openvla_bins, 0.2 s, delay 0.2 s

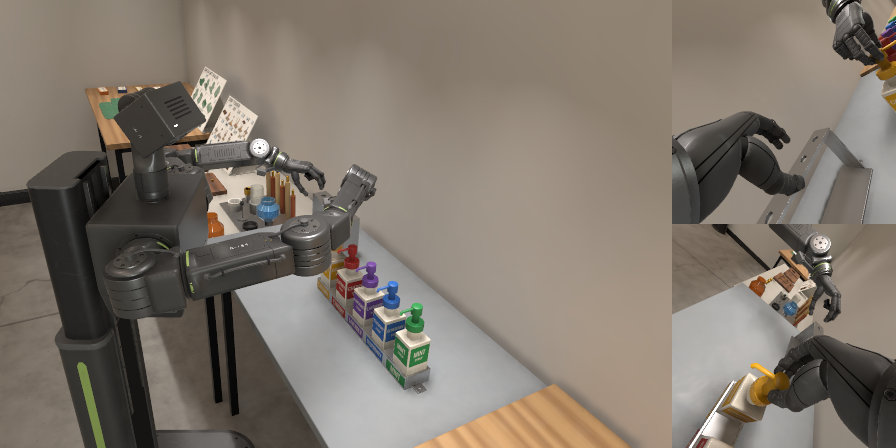R -2 18 1358, -4 89 45, -38 -43 82, 18, tips 12 23 105, 20 53 106, 5 53 106, -8 34 52, -18 33 47. L -71 -108 1585, 49 82 29, -85 36 39, 45, tips 12 -11 105, 20 -68 106, 5 -68 106, -8 -34 55, -18 -34 49. Base. Camera 829, 4 -89 -45

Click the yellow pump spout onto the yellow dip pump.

128 130 129 128 128 128 11 128 128 128 128 128 128 128 128 128 128 128 128 128 128 128 128 128 128 128 128 128 144 128 128 128 128 128 128 128 128 128 128 128 128 128 128 128 128 128 128
